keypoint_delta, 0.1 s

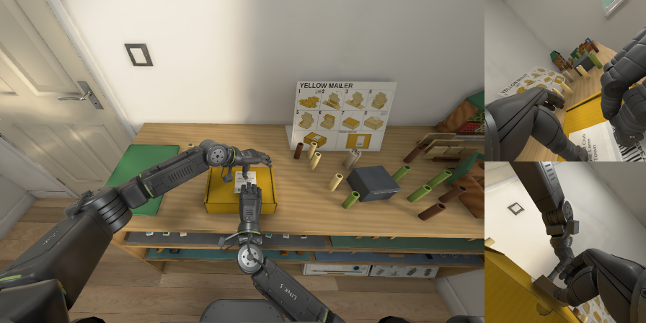R 11 514 321, 2 49 87, 2 -87 49, 15, tips 13 25 105, 18 53 105, 4 52 105, -11 53 102, -23 54 92. L 55 521 410, 29 95 11, -89 31 -33, 81, tips 14 6 103, 18 -89 104, 3 -90 105, -10 -90 102, -24 -88 86. Base. Head 0 49. Camera 624, 0 75 66, 100 0 0

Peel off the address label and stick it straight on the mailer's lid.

R500500495500495502500503498t500502500i500499500m500499500r500500500l500501500 L499503500502500501502498500t496500500m500500501r500500500l500500501 B500500500 E500499
